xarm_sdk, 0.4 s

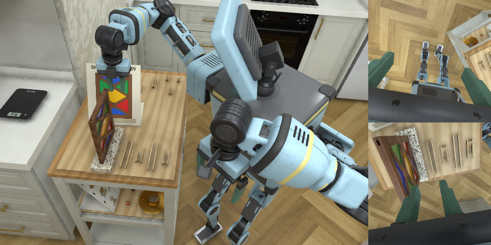R 353 -420 1240, 1 0 -100, -70 71 0, 32. L 401 141 1324, 1 -1 -100, 0 -100 1, 110. Base. Camera 738 366 1919, -48 -51 -71, -76 65 4
right.set_servo_cartesian([353.3, -420.1, 1239.7, -179.7, 0.3, -135.6])
right.set_gripper_position(247)
left.set_servo_cartesian([401.5, 140.5, 1323.7, 179.7, -0.5, 0.1])
left.set_gripper_position(850)
base.move(0.0, 0.0, 0.0)

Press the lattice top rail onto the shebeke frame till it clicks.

right.set_servo_cartesian([309.2, -394.3, 1265.3, -180.0, 0.1, -135.6])
left.set_servo_cartesian([401.7, 140.6, 1323.6, 179.7, -0.5, 0.1])
